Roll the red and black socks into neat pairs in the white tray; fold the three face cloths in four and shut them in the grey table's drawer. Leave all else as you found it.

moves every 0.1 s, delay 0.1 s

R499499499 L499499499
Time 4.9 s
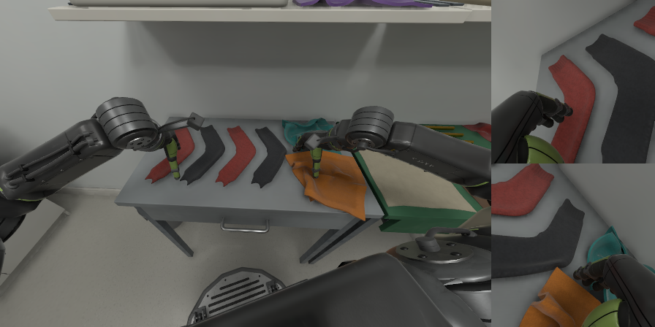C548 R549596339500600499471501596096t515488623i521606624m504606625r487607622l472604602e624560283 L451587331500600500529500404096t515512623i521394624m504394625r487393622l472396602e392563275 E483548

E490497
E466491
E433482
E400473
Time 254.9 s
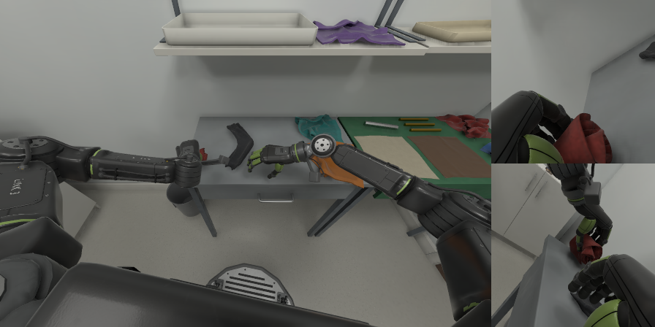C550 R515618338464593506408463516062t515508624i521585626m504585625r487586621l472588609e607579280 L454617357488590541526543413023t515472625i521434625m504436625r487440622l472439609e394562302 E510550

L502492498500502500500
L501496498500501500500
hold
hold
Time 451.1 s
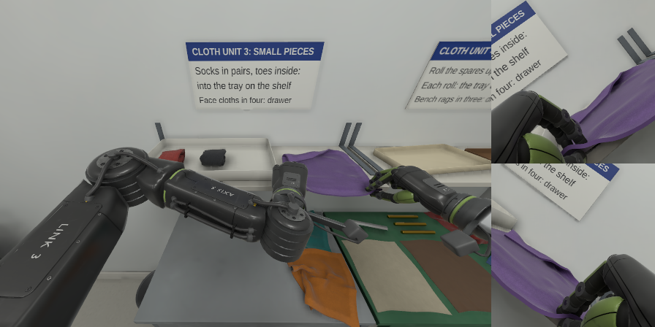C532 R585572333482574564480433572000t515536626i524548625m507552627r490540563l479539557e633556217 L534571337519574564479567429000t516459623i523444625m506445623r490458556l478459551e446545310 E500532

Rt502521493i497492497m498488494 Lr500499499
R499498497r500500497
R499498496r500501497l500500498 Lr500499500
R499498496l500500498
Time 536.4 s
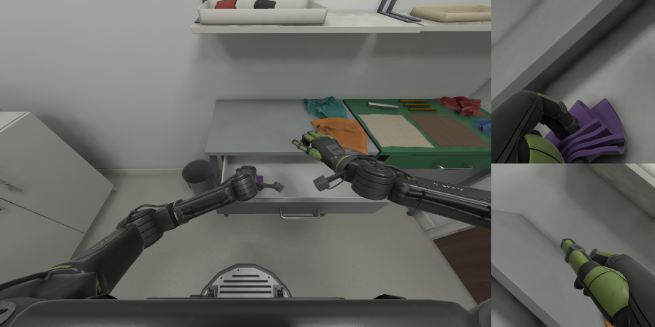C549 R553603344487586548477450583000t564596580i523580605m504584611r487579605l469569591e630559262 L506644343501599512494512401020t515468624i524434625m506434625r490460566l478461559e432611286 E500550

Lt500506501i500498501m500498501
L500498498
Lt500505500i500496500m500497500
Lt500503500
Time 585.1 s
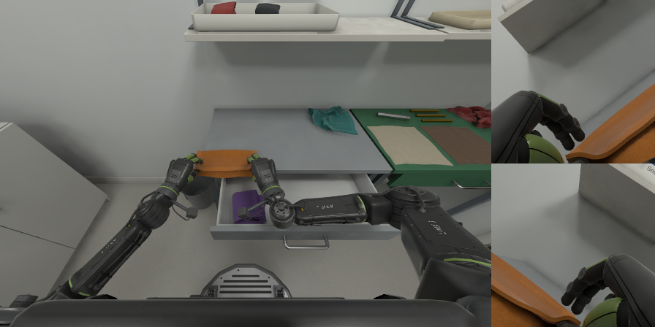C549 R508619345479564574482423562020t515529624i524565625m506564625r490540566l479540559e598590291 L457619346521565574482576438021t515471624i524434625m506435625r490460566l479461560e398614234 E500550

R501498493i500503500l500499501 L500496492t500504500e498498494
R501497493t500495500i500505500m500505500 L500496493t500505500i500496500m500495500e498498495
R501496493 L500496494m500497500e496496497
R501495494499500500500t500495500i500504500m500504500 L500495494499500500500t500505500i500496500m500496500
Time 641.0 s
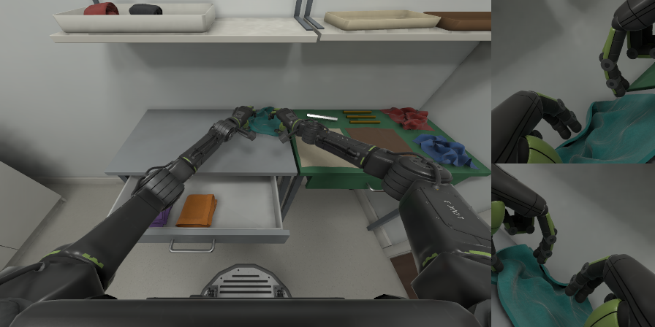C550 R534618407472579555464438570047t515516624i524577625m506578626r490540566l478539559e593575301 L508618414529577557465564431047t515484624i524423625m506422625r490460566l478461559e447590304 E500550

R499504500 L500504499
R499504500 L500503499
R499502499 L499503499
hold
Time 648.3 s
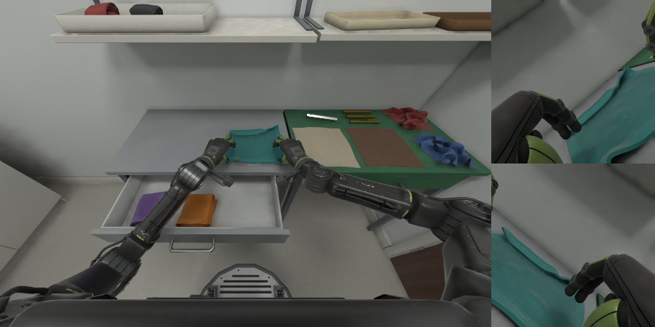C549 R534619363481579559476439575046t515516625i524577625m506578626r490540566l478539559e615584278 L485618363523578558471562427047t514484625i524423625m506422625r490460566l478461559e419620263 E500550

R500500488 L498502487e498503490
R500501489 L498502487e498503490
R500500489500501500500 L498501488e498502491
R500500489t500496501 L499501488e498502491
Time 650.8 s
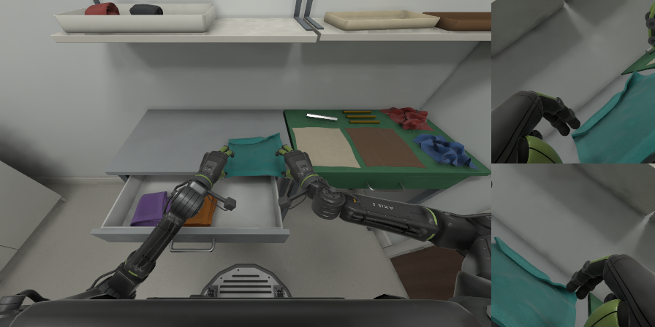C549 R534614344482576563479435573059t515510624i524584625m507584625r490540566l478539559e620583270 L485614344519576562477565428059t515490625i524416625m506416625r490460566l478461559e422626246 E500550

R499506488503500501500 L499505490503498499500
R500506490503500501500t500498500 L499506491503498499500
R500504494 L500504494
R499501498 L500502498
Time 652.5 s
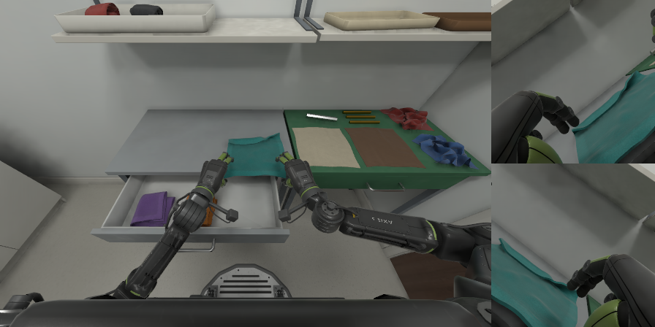C549 R534618340481572567480430569065t515507624i524586625m507586625r490540566l478539559e620587267 L485618341519572567480570431065t515493625i524413625m506413625r490460566l478461559e424628237 E500550

R500511500503500501500 L501511500503500499500
R500511501503500500500 L501511500
R500510502503500500500t500501500i500499500m500499500 L501511501502500499500
R500509504502500501500m499500500 L501510503503500499500
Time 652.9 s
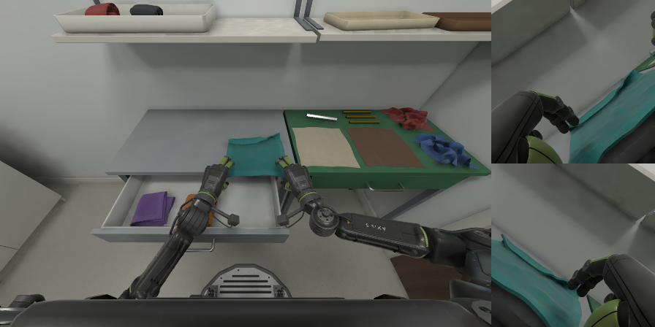C549 R534623341480568570481427566065t515506625i524587625m507587625r490540566l478539559e619590265 L486623341520569569481572433065t515493625i524413625m506413625r490460566l478461559e427628233 E500550

R500508506502500501500 L500509505
R500505509 L500507507502500500500
R500502510 L500504509
R500500511t500501500m501499500 L500502510
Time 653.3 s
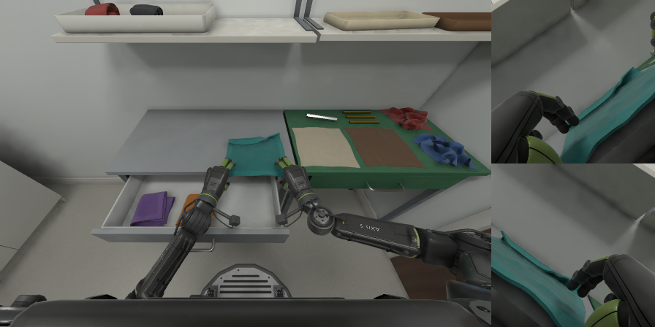C549 R535626344479567571482426564064t515507624i524586625m506587625r490540566l478539559e617592266 L486626344520567571481574436065t515493625i524413625m506413625r490460566l478461559e430629232 E500550

R499499511t501500500m501500500e497498508 L499500511
R499499508t500505500i500497500m500498500r500500499 L499500510t500495500i500503500m500503500
R499498505t500504500i500496500m500495500 L499499509t500497500
R500497502i500498500m500498500 L499498505t500496500i500502500m500502500
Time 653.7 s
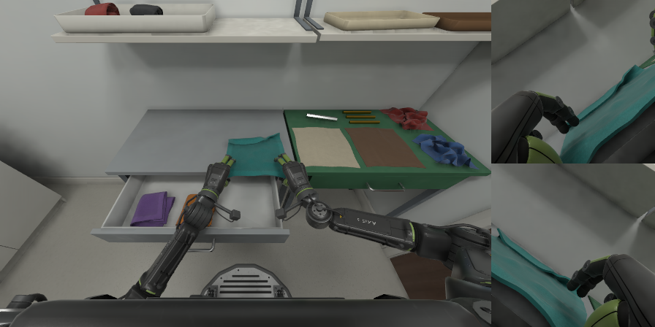C549 R534626348479567571482426565059t515510625i524584625m506585625r490540566l478539559e617591268 L486626348520567571481574436061t515491625i524415625m506415625r490460566l478461559e430629237 E500550

R500497499499500499500t500508500i500496500m500495499r500501498l500500498 L499497500t500497500i500504500m500503500
R500497498t500501500i500499500m500499500r500500501l500500501 L499497498499500500500t500497500i500502500m500502500
R500497498499500500500t500506500i500496500m500496500r500500499l501500500 L499497498t500497500i500504500m500504500
R500497498499500500500t500500499i500499500m500499500r500500501l501500501 L499496498499500500500t500497500i500501500m500502500
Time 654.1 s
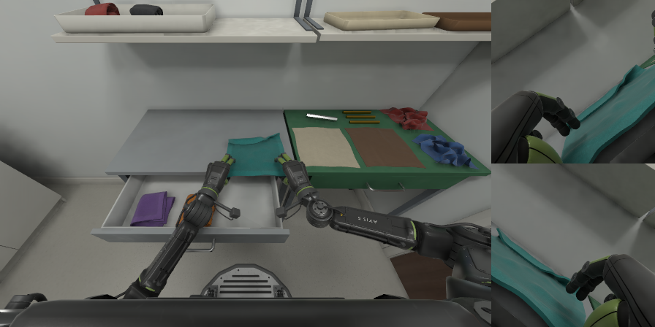C549 R535625348480568570481427565052t515514625i524581625m506581625r490540566l478539559e617591268 L486626348520568571481574435055t515488625i524418625m506418625r490460566l478461559e429629238 E500550

R500497498t500505500i500497500m500497500r500500499 L499497498t500493499i500504499m500504499r500499498l501499498
R500497498499500500500t500503500i500495500m500495500r500500501 L499497498499500500500t500499500i500501500m500501500r500500501l501500500
R500497498498500499500i500498500m500498500 L499497498t500495500i500504500m500503500r500500499l501500500
R500497498t500507499i500496499m500496499r500500499l500500499 L499496498499500501500t500498500i500504500m500504500r500500501l500500501
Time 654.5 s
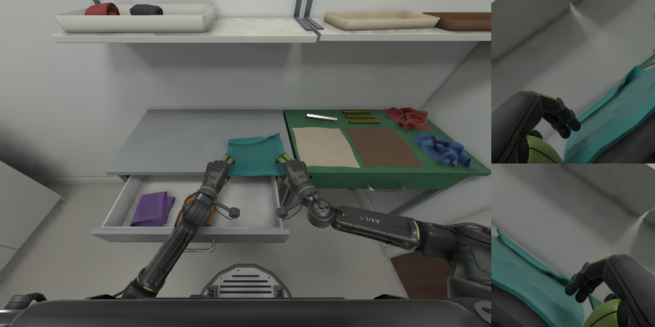C549 R535624347480570569481428567043t515518624i524577625m506577625r490540566l479539559e618590268 L486624347520569570481573434048t515484624i524421625m506421625r490460566l479461559e428628238 E500550

R500497498499500500500t500504500i500495500m500495500r500500501l500500501 Lt500496500i500505500m500505500l500500501
R500497498499500500500 L499498499499500500500t500497500i500505500m500505500
R500497499498500499500t500502501i500496501m500496501r500500501l500500501 L499498498498500500500t500498500i500501500m500501500
R499498498t500503500i500495500m500495500 L499497498t500493499i500503500m500502500r500500499l500500499
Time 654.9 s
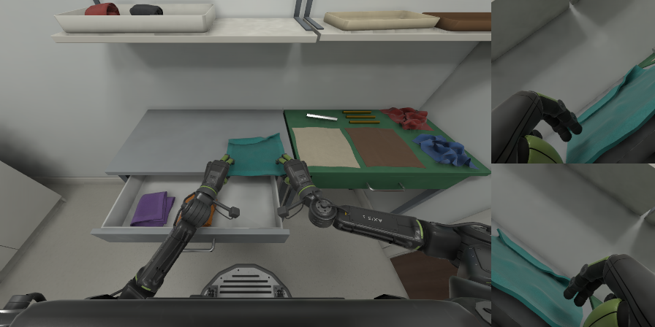C549 R535623346481571567480430569033t515523625i524571626m506571625r490540566l479539560e618588268 L485624347520571568480571432038t515479624i524426625m506426625r490460566l479461560e427628239 E500550

R499498498499500500500t500504499i500498499m500498499r500500499l500500499 L499497498499500500500t500496500i500504500m500504500r500501500l501500500
R500498498498500500500t500504500i500495500m500495500l500500499 L499497498498500500500t500496500l501500500
R500498498t500503500i500498500m500499500 L499497498t500498500i500504500m500504500r500500501l500500501
R499498498499500499500i500497500m500497500l500500501 L499498498499500501500t500497500i500504500m500504500
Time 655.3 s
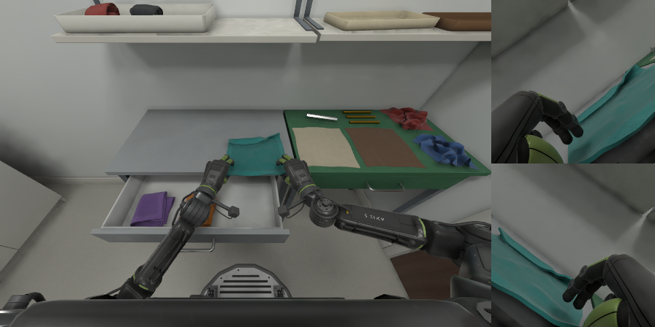C549 R535623345481573566480431570024t516527624i524567625m506567625r490540566l479539559e619588268 L485623346519572567480569431029t515475624i524431625m506431625r490460566l479461560e426628240 E500550

R500498498m500499500l500500501 L499498498499500501500t500499500i500501500m500501500
R500497498499500500500t500506498i500497499m500497499r500500499l500500499 L499497498t500495499i500502499m500502499r500500498l500500499
R500498498t499504500i500496500m500496500r500500501l501500500 L499498498499500500500t500497500i500504500m500504500r500500499l501500500
R500498498m500496500r500500501 L499498498
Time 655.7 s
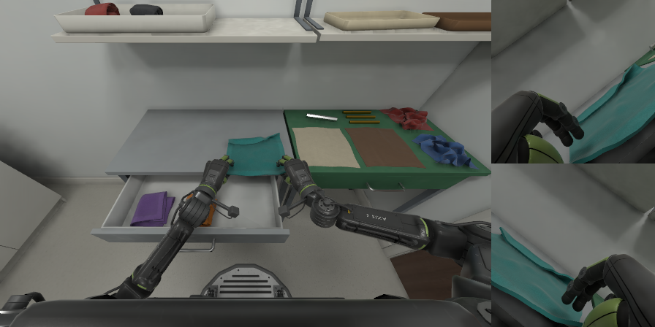C549 R535622344481574565480432571017t515532624i524563625m506564625r490540566l479539559e619587268 L485622345519573566480568430021t516471624i524435625m506434625r490460565l479461559e425628240 E500550

R500498497i500497501m500496501 L499498498499500500500t499498501i500504501r500500501
R500498497499500499500t500503500i500496500m500496500 L499498498t499497500i500504500m500504500
R500498498t500504500i500495500m500495500 L499498498499500500500t500496500i500505500m500504500
R500498498t500504500i500495500m500495500 L499498498t500496500i500505500m500504500
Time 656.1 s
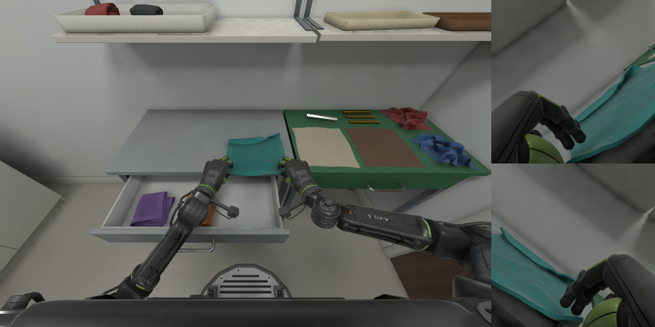C549 R536622344482574564479433571011t515534624i524559625m506559625r490540566l479539560e620587268 L485622344519574565480567429015t515468624i524439625m506438625r490460566l479461560e424627240 E500550

R500498498t500504500i500495500m500495500 L499498497t500496500i500505500m500504500
Rt500504500i500495500m500495500 L499499497t500496500i500505500m500504500
Rt500504500i500494500m500495500 L499499498t500496500i500505500m500504500
Rt500504500i500495500m500495500 L499499499t500496500i500505500m500504500
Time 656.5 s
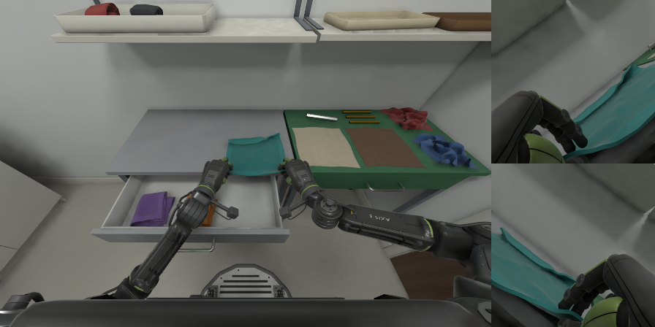C549 R536621343482574564479433571001t515537625i524554626m506554626r490540566l479539560e620586267 L485621343519574565480567429005t515464624i524445626m506443625r490460566l479461560e424627240 E500550

Rt500505500i500494499m500494500 Lt500496500i500506500m500504500
Rt500507499i500494498m500493499 Lt500495500i500506499m500505500
Rt500506498i499496499m500496498 Lt500495500i500506499m500505500
Rt501513496i498494498m499493496r500500498l500500499 Lt500493500m500505500
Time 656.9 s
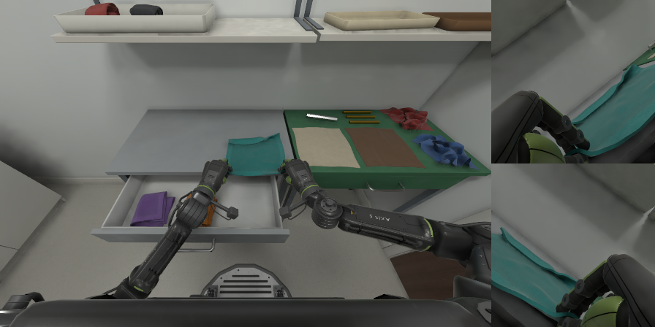C549 R536621343482574564479433571000t515536626i525550626m507552627r490540566l479539560e620586267 L485621343519574565480567429000t515462626i525449626m506447626r490460566l479461560e424627240 E500550

Rt501518494i497492497m499491495r500500497l500500497 Lt500497499m500506499
Rt502520493i497491496m499490494 Lt500491497i498505498m500504498
Ri497492497m499490495r500500497l501500497 Lt501485495i497507497m499507496r500500498l500500498
Rr500500497l501501497 Lt502478493i497508497m499509495r500500497l500500497
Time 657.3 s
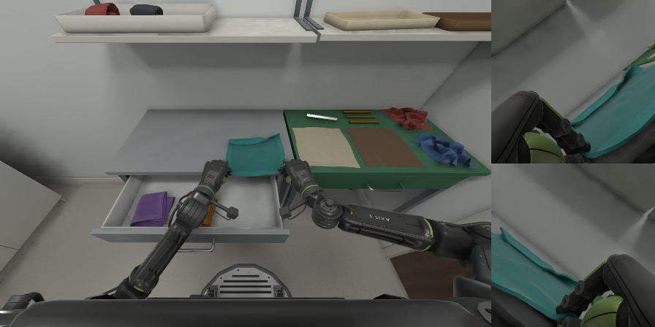C549 R536621343482574564479433571000t515537625i525549625m508552627r490540563l479539557e620586267 L485621343519574565480567429000t515463626i524452625m506448626r490460566l479461560e424627240 E500550

Li497508497
R499498499r500500497l500500498 L499498500499500500500r500500497l501500497
R499490499499500500500r500500497l500500498 L499490500498500501500r500500497
R500481500498500499500l500500498 L500481500498500501500l501499497
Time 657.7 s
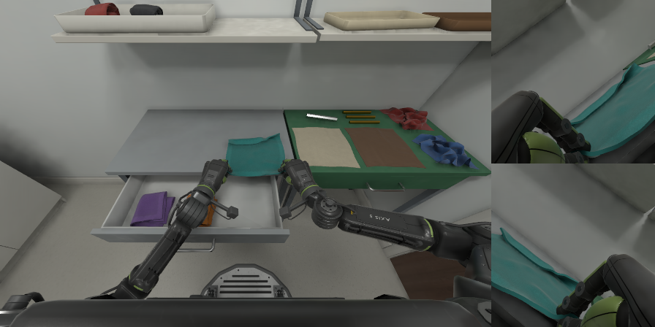C549 R536619343482575564479434572000t515537625i524549625m508552627r491540559l479540553e620586268 L485619343518575563479566428000t515462626i525452625m507448626r490460561l479461556e424627241 E500550

R500477501497500499500r499501498l500501498 L500477500497500501500r500500497
R500477500496500499500 L500478500496500501500l500500498e497496522
R499477500496500499500r500501498l500501499 L499477500496500501500r500499497l500500498e498496523
R498477500496500499500r500501499l500501499 L498477500496500501500e500496522
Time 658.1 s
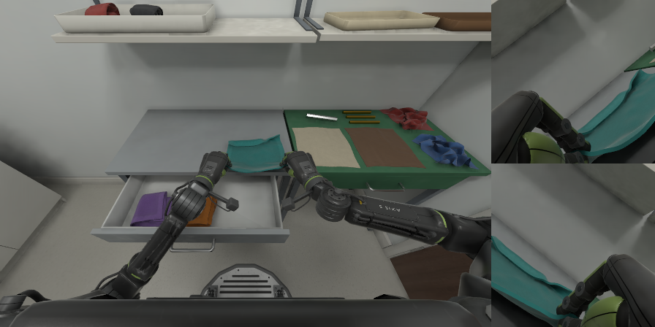C549 R536610343483578560479438575000t515537625i524549625m508552627r490541557l479541552e622580270 L485610343517578560478562425000t515462626i525452625m507448626r490460559l479460553e423626250 E500550

R496478499496500499500 L496477500496500501500l500499498e500495522
R494478499496500498500r500501499l500501499 L494478499496500501500r499499499e499494522
R492478499496500498500r500501499 L492479498496500501500r499499499l500499499e498493521
R491479498496500499500 L491479498496500501500l500499499e498492521
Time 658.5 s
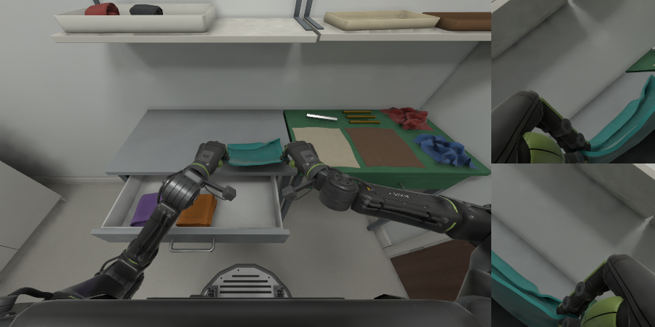C549 R534601343484582555477443579000t515537625i524549625m508552627r490542556l478542551e621576275 L482601343516582555477557421000t515462626i525452625m507448626r490459557l479459551e423623259 E500550

R490479498496500499500r499501499 L491479498496500501500r500499499e498491522
R489479498496500499500e492488518 L490479498496500501500
R489480497496500498500 L489480498496500501500r500498499
R489480497496500498500r500501500 L489480498496500501500
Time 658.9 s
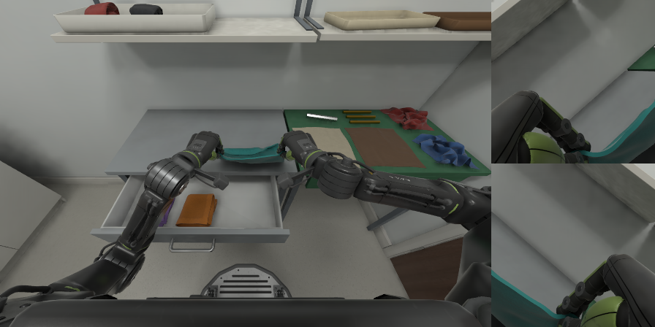C549 R530593342486586550476448582000t515537625i524549625m508551627r490542556l478542551e618571282 L478593342514585550476552418000t515462626i525452625m507448626r490458556l478459551e421619268 E500550

R489480498495500499500 L489480498495500501500
R488479498496500499500 L489479498495500502500
R488480498496500499500 L489480498496500502500
R489480498496500499500 L489480498496500501500
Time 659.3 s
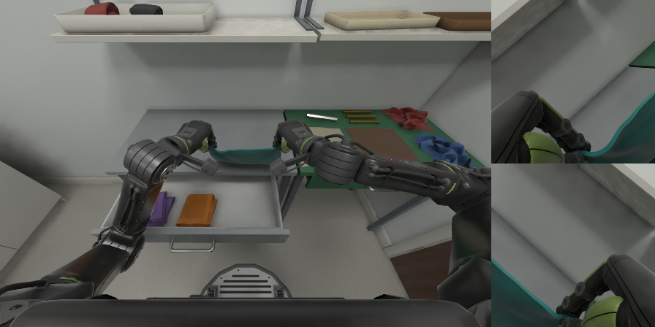C550 R525585341487589544475454585000t515537625i524549625m508551627r490543556l478542551e613567289 L474585341512589544475546415000t515462626i525452625m507448626r490457556l478459551e421613277 E500550

R488480497496500499500 L488480498496499501500
R487480497496500499500 L488480498496500501500
R487481498497500499500 L488481498497500501500
R487481498497500499500e485484515 L487482498497500501500
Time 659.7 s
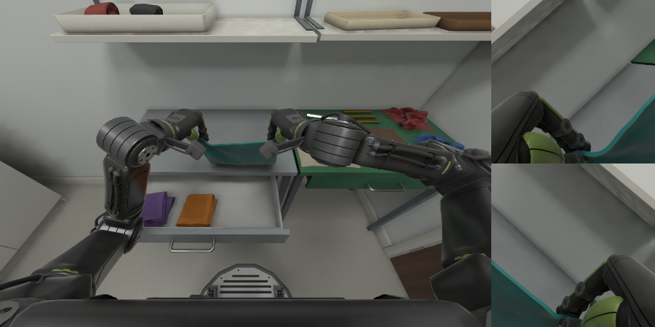C550 R520577340489591539475460588000t515537625i524549625m508551627r490543556l478542551e606562296 L469577340511591539475541412000t515462626i525452625m507448626r490457556l478459551e420607285 E500550

R486481497496500499500 L487481497496500501500e489480515
R486482497496500499500 L486481497496500501500e482475513
R486482498497500499500 L485482498496500501500e478474511
R486483498497500499500 L486483498497500501500e478475508
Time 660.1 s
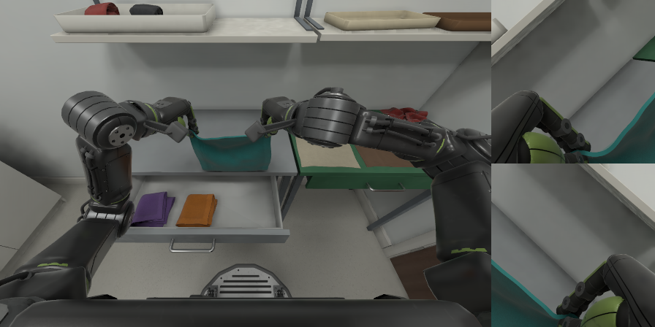C550 R513569339490594533474465590000t515537625i524549625m508551627r490543556l478542551e599555302 L462569339509594533474534410000t515462626i525452625m507449626r490457556l478459551e414597291 E500550

R486483497497500499500 L486482498497500501500e479475506
R487483497497500499500 L487483498497500501500e480476504
R492489498498500499500 L492489498e488485502
L498496498499500500500e496495501
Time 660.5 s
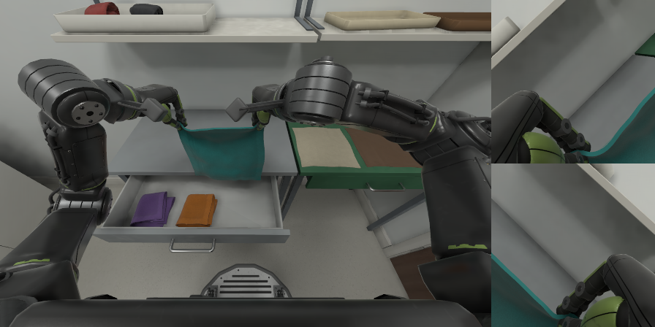C550 R509564338492595530474469591000t515537625i524549625m508551627r490543556l478542551e593550306 L458564339508595530473531409000t515462626i525452625m507449626r490457556l478459551e406588293 E500550

hold
hold
hold
hold
